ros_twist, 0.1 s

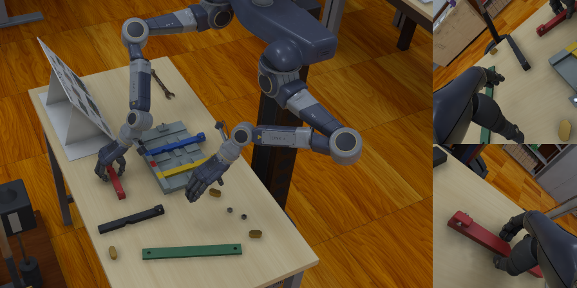R 576 10 867, 0 0 -100, 100 -5 0, 34, tips 15 22 124, 23 71 125, 6 72 125, -10 40 66, -21 39 60. L 356 281 972, 0 0 -100, -100 0 0, 96, tips 15 12 123, 21 -106 124, 4 -106 125, -13 -107 122, -28 -104 102. Base. Camera 927 1320 2307, -36 -62 -69, -89 46 5

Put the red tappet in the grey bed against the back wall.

right_twist: {linear: {x: 0.000, y: 0.000, z: 0.000}, angular: {x: 0.00, y: 0.00, z: 0.00}}
right_gripper: {position: 0.029}
right_thumb: {thumb_x: 0.000, thumb_y: 0.029, thumb_z: 0.000}
right_index: {index_x: 0.000, index_y: -0.030, index_z: 0.000}
right_middle: {middle_x: 0.000, middle_y: -0.030, middle_z: 0.000}
right_ring: {ring_x: 0.000, ring_y: 0.000, ring_z: 0.000}
right_little: {little_x: 0.000, little_y: 0.000, little_z: 0.000}
left_twist: {linear: {x: 0.000, y: 0.000, z: 0.000}, angular: {x: 0.00, y: 0.00, z: 0.00}}
left_gripper: {position: 0.096}
left_thumb: {thumb_x: 0.000, thumb_y: 0.000, thumb_z: 0.000}
left_index: {index_x: 0.000, index_y: 0.000, index_z: 0.000}
left_middle: {middle_x: 0.000, middle_y: 0.000, middle_z: 0.000}
left_ring: {ring_x: 0.000, ring_y: 0.000, ring_z: 0.000}
left_little: {little_x: 0.000, little_y: 0.000, little_z: 0.000}
cmd_vel: {linear: {x: 0.000, y: 0.000}, angular: {z: 0.00}}
